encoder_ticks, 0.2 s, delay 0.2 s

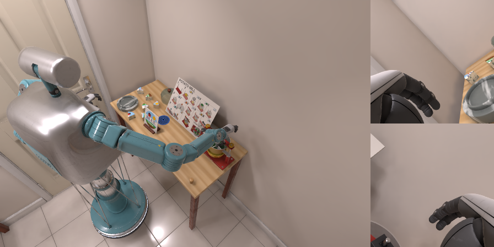R joints 41 72 -54 68 53 -18 34, 535 -621 235, 32 -10 -94, 89 -30 33, 85, tips 15 -3 124, 24 97 125, 6 96 125. L joints -32 15 7 126 -6 -29 25, 361 329 160, 48 7 -88, -87 -13 -48, 41, tips 15 -19 125, 24 -75 125, 7 -75 126. Torso joints 452. Base. Camera -248 -805 1211, 56 35 -75, 53 -85 0
2514,2872,1430,2822,2653,1842,2435,85,15,-3,124,24,97,125,6,96,125,1689,2220,2131,3479,1981,1718,2329,41,15,-19,125,24,-75,125,7,-75,126,452,0,0,2048

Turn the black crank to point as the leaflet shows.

2604,2810,1382,2693,2838,1849,2212,85,15,-3,124,24,96,125,6,96,125,1689,2219,2131,3480,1981,1718,2329,41,15,-19,125,23,-74,125,7,-75,126,452,0,0,2048
